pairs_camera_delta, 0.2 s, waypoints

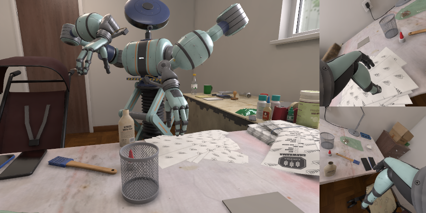R -249 -140 719, 1 98 20, -52 17 -83, 96, tips 15 -12 123, 21 106 124, 4 106 125, -13 107 122. L 50 75 635, 0 97 24, -37 -22 90, 65, tips 15 -7 125, 24 -87 126, 6 -87 125, -10 -40 66. Camera 260, -1 -98 -20

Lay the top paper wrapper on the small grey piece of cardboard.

R: position x=+0 y=+0 z=+0 | L: position x=-1 y=+30 z=+7 rotation rx=-0.2 ry=-0.5 rz=+0.1 grip=+1 thumb thumb_x=+0 thumb_y=+0 thumb_z=+0 index index_x=+0 index_y=+0 index_z=+0 middle middle_x=+0 middle_y=+0 middle_z=+1 ring ring_x=+0 ring_y=+1 ring_z=+0
